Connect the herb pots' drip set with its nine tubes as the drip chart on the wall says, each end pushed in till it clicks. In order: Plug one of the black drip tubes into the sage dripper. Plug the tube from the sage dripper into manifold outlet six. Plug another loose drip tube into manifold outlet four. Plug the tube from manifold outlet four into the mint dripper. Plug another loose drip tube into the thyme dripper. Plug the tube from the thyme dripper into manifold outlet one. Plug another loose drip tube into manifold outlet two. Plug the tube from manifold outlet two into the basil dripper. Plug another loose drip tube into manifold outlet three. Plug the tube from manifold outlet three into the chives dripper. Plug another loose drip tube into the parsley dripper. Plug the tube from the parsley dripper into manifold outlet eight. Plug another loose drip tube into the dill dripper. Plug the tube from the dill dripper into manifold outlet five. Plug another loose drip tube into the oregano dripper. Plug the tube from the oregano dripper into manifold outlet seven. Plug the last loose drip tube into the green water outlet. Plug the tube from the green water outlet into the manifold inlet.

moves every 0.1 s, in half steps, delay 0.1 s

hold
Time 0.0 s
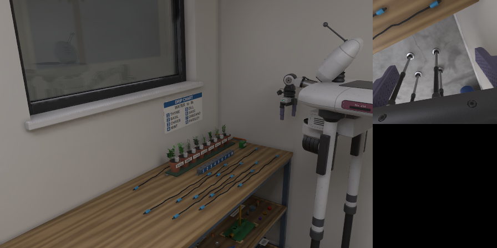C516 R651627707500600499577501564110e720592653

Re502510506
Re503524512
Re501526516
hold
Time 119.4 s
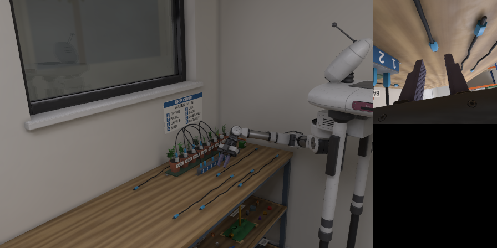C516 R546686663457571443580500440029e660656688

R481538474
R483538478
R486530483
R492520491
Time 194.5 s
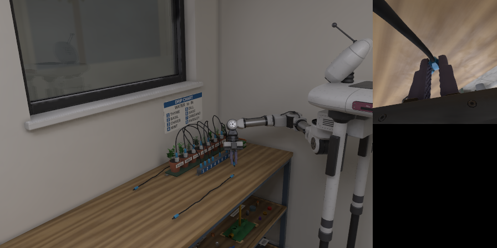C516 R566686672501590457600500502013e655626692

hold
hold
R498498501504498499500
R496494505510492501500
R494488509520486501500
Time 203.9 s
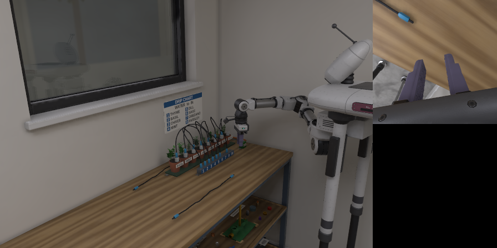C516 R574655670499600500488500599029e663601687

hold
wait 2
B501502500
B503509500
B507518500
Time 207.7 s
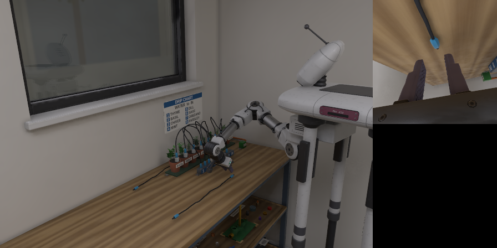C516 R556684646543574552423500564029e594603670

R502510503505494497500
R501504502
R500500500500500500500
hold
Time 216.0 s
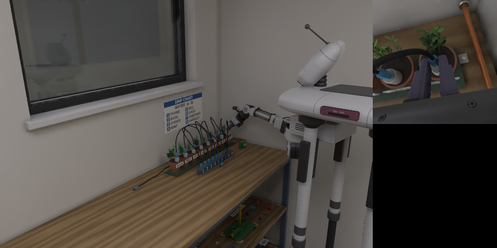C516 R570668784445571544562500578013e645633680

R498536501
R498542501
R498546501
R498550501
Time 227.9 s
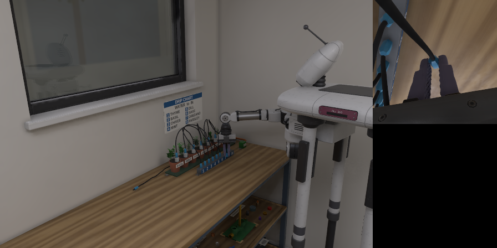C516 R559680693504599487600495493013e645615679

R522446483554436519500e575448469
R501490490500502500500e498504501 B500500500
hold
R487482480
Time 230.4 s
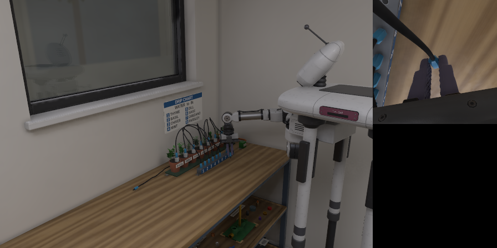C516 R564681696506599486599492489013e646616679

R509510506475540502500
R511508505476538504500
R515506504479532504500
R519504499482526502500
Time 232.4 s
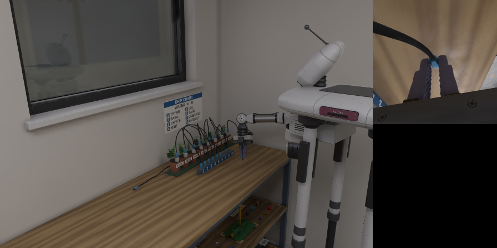C516 R582683691500593463587482455013e664620674

R491488511523466494500e474464505
R487486513530458494500
R487482516534452497500
R485482517538448499500
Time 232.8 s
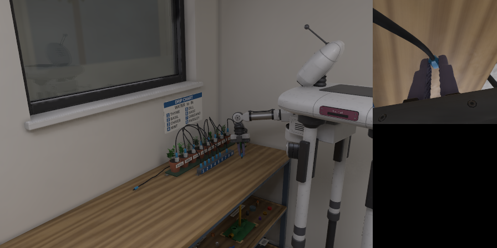C516 R580680694510598483596486477013e659613675

R485482517539448500500
R487482516538450503500e505468489
R485484517536450507500e517472486
R485488517536450510500e526484485
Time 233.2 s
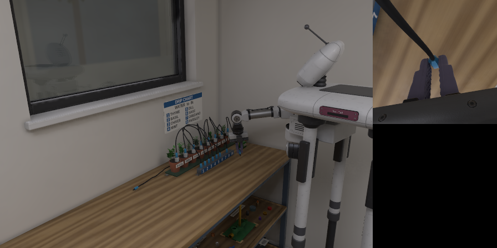C516 R578677697510599510599489506013e659608674

R485494520535450513500e538498484
R485498520533450517500e547506480
R485502520532452519500
R486504522532452522500
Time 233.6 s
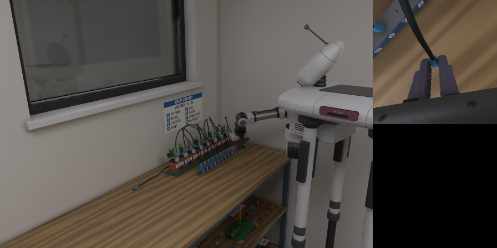C516 R574676701489593536591494541013e669608669

R486504522530452523500
R484504523527454525500e565550471
R481506522522456526500e558550471
R476508528518462524500
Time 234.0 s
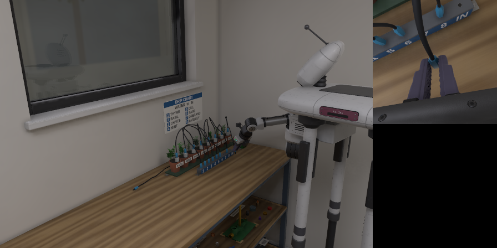C516 R570677705461580545573498568013e682617664

R469508533513470520500
R458510538509482513500
R452512540504490507500
R451514538502496503500e458516531
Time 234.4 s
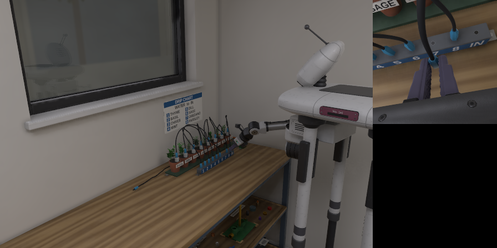C516 R564678712446573543563500578013e683624664

R457512533e460506527
R469508526
R480506516
R488502508
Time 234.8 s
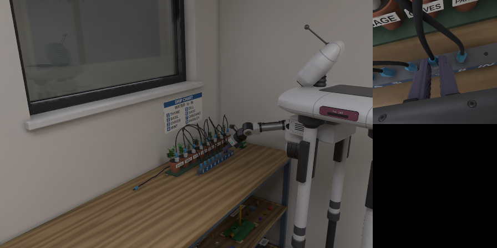C516 R556681718445572543562500579013e675626669

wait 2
R500498500
hold
R500502500
R502510499500498500500
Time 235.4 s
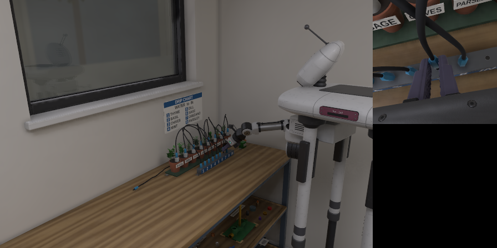C516 R555681718446572543562500578013e674626670

R502516499
R501518502
R500520500
R500522500
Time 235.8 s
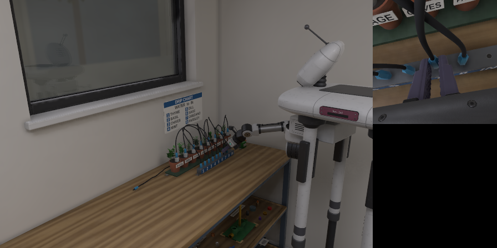C516 R555684718445572542561500579013e674628670

R502526499
R500530500
R501530502
R501536502
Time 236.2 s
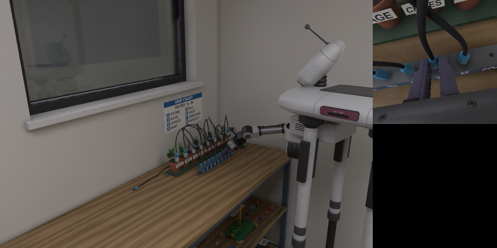C516 R555685718444570543561500579013e674631670

R501540502
R501540502
R501540502
R501538502
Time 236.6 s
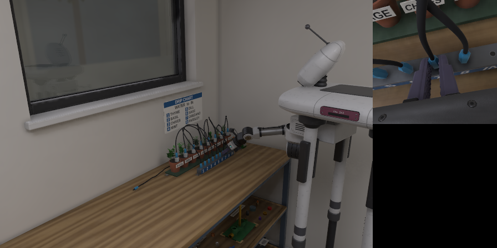C516 R555686718443569544561500579013e675633669

R501542502
R501544502
hold
hold
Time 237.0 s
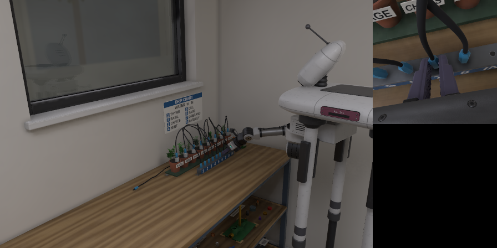C516 R555686718442568544561500579013e675634669

R501546502
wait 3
R501530502
R501516502
R500504500
R500496500
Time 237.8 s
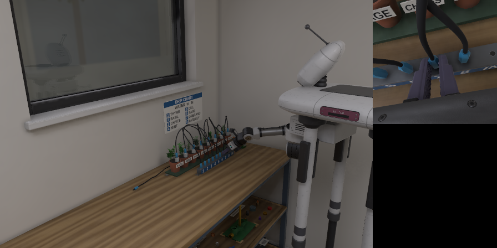C516 R555686718443570544561500579013e675633669

R500494500
hold
hold
R500498500
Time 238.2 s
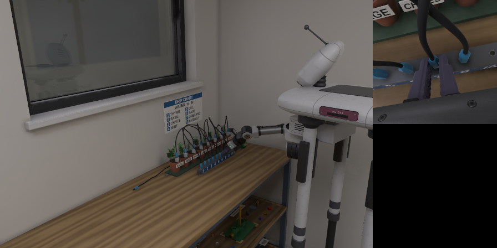C516 R555686718445572542561500579013e674631670

hold
hold
hold
R502498499500500500513
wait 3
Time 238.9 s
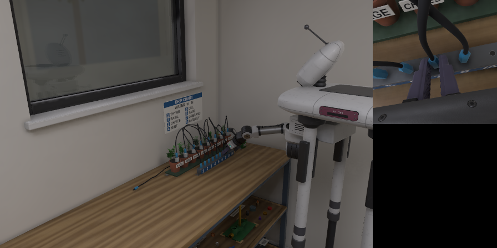C516 R555686718445572542561500579026e674631670

hold
R500504500
R503500498
R512490492
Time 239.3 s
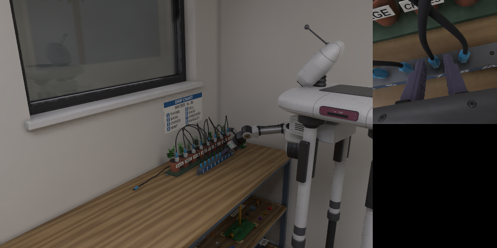C516 R555686718445572542561500579026e674631670

R519476482500502500500
R530462470498504497500
R537446458496508493503
R539428447491512489500e523430480
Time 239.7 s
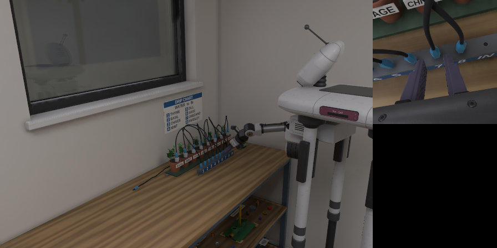C516 R560680714447573543563500578026e678629668

R534416439486518486500e506410484
R525408433482524481500e484398491
R513414429478528478500e463400498
R495428424476530478500
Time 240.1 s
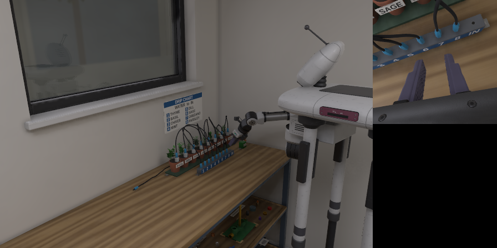C516 R567661700464584541575500567029e677607664

R479450418472530480500e426452526
R461472410471530481500e410478539
R448494405472530483500e394508550
R439508401472530483500e380510547
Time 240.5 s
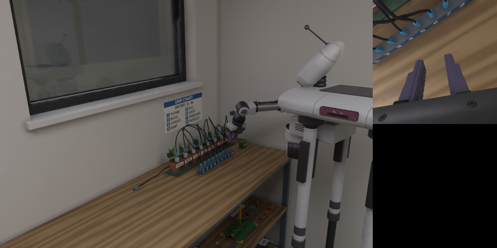C516 R560654683483594529587500549029e660601671

R434516398469530487500e379506535
R434518398469532487500e386496524
R437516403472530490500e395500515
R443514415473526492500e413504510
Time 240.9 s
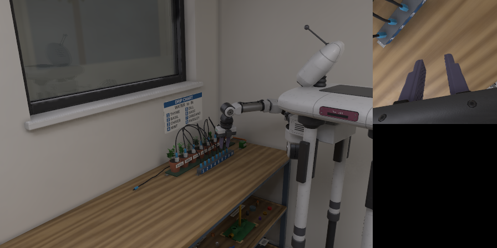C516 R549657664496599514595500532029e642601676

R454512432478520496500
R469508453484514498500
R483506471490508499500
R491502487
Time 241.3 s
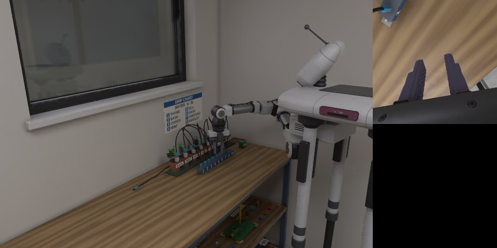C516 R541660652500600500598500519029e628603677

hold
hold
hold
B501501503
B504506515
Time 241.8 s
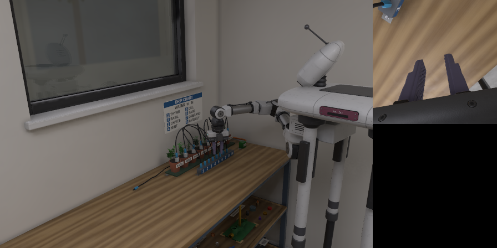C516 R540660651500600499598500519029e626603677

B508515533
B512523549
B515527558
B515526558
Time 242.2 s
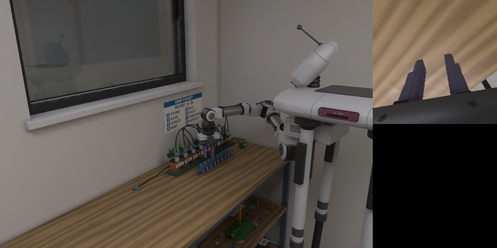C516 R523660636500600499596500528029e611603673

B512522549
B508514532
hold
hold
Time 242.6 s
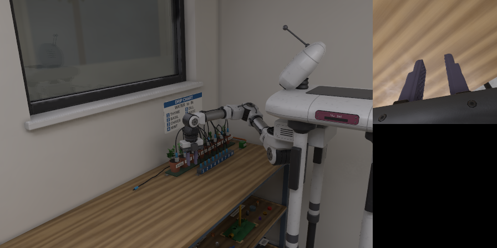C516 R503660616501600499592500540029e583603662

hold
hold
hold
hold
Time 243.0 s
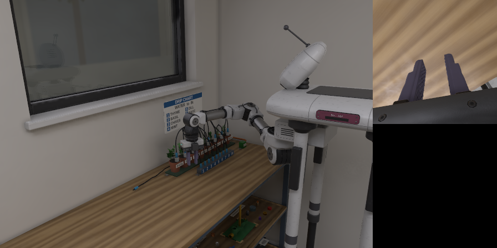C516 R504660617500600499592500540029e583603662

hold
R496500489497504499500
R490500480495508498500
R484502481488514496500
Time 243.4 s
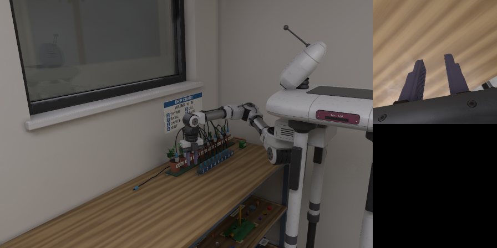C516 R504660616501600498592500538029e583603662

R478504487483520494500
R463510497478528494500
R446514510476532494500
R421520524473532496500e460542496
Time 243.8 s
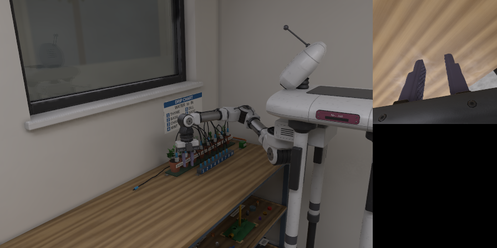C516 R498661614504599485597500523029e578607661

R404524533471532498500e447546491
R390528537472534500500e440548485
R383530535472534500500e433550477
R381528536473534502500e428550470
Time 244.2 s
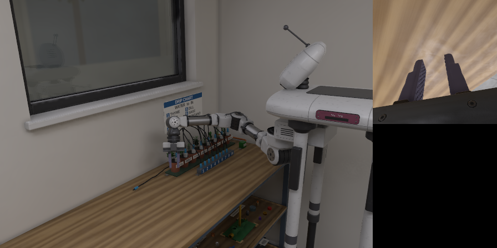C516 R478666620500594466600500500029e568616660

R380528534472534505500e430546465
R380528534473536508500
R380530534474536510500
R387536529474534510500
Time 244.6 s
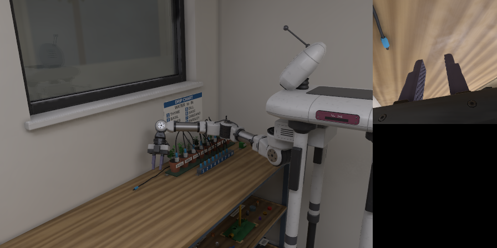C516 R454672627488585449597499476029e554625652

R397542521475532512500
R418544510478530511500
R438544505483526511500
R461538498488520509500
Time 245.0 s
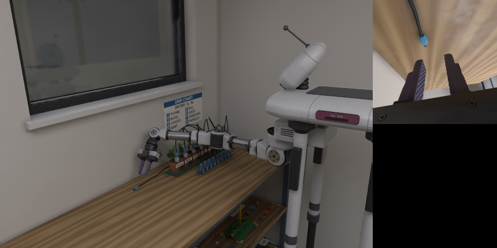C516 R436681630471575440590499456029e540635641

R479530495492512507500
R494516496497506503500
R499506498
hold
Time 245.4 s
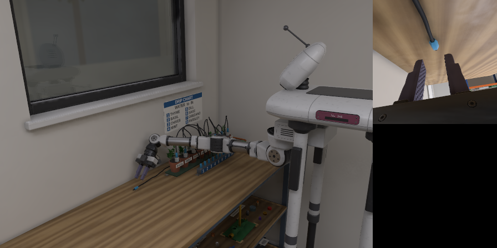C516 R432686630464571439586500449029e540641641

hold
Re501486502
Re497472503
R500498500e499470503
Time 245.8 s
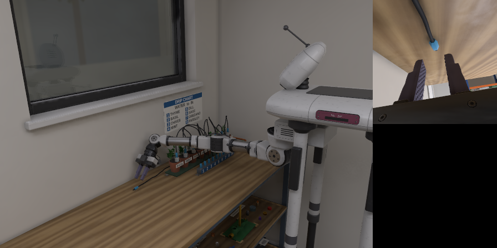C516 R432686629464571439586500449029e540640641

Re496470501
Re498470501
Re495466498
hold
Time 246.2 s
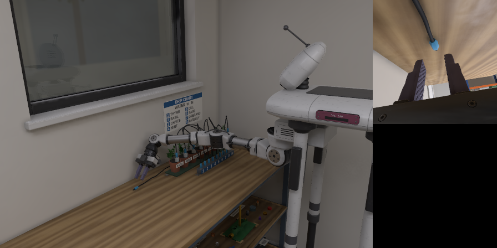C516 R432686629464571439586500449029e540634641

hold
R499500498
hold
hold
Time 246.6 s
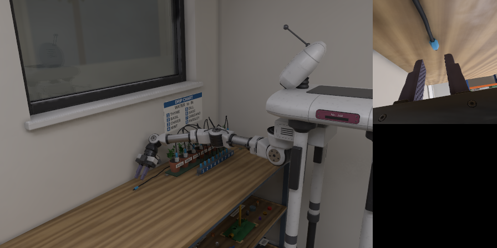C516 R432686629464571439586500449029e539631641

R498500501
Re493470492
Re493468494
Re496468495
